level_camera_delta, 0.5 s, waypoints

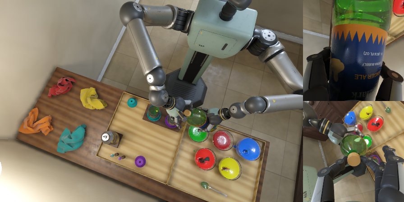R 169 799 162, 63 77 -10, -63 42 -65, 23, tips 0 -20 144, 23 78 145, 0 21 146, -23 78 145. L 265 946 143, -56 83 -8, 1 -9 -100, 78, tips 0 55 143, 23 -43 148, 0 -41 147, -23 -40 147. Base. Camera 1232, -1 96 27, 100 1 0

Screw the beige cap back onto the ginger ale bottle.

R503503500541551494485t500536481i500500500m500446456r500500500 L501496501500500498485t500454493i500528494m500530493r500528494 B500500500
